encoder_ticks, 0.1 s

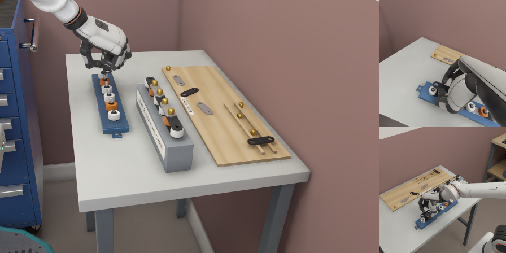R joints -19 -19 135 -4 26 17, 489 198 915, 2 30 -95, 100 -1 1, 7, tips 25 46 155, 26 85 156, 9 64 89, -15 60 80, -31 59 72. Torso joints 364. Base. Camera 373 -928 1392, 28 81 -51, 96 -28 8
1829,1834,3583,2002,2349,2241,7,25,46,155,26,85,156,9,64,89,-15,60,80,-31,59,72,364,0,0,2048

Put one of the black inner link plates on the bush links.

1827,1827,3587,2029,2362,2211,0,25,56,151,27,76,152,9,64,90,-14,60,80,-31,59,72,364,0,0,2048
